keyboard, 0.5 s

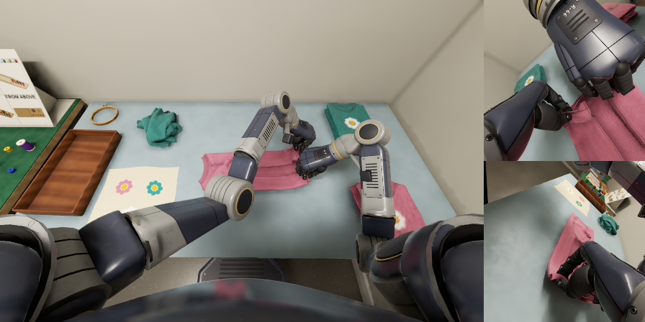R 220 560 286, -2 100 0, -100 -2 0, 1, tips 15 30 124, 21 46 124, 6 46 125, -13 47 122, -28 49 109. L 220 559 405, 4 100 0, -100 4 0, 0, tips 15 -40 124, 22 -51 126, 5 -51 126, -12 -47 121, -28 -49 109. Base. Head 0 58. Camera 630, 0 85 53, 100 0 0

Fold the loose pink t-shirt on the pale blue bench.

R> a6 r8 x1 L> a6 r7
